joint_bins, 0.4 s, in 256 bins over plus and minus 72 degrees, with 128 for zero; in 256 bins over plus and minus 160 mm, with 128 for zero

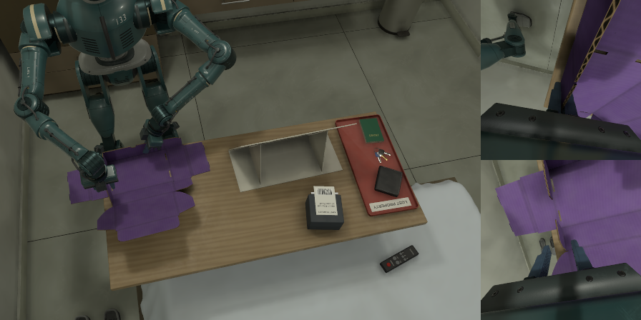R joints 80 15 -78 51 81 -97 36, 585 -139 918, -11 -1 -99, 3 100 -1, 40. L joints 90 29 -118 102 94 -39 -24, 420 26 834, 0 -42 -91, 100 -3 2, 3. Torso joints 395. Base. Camera 1357 48 2283, -47 19 -86, 31 95 4

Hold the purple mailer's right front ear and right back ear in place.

121 137 129 142 126 137 130 70 128 128 128 128 128 128 128 0 128 128 128 128
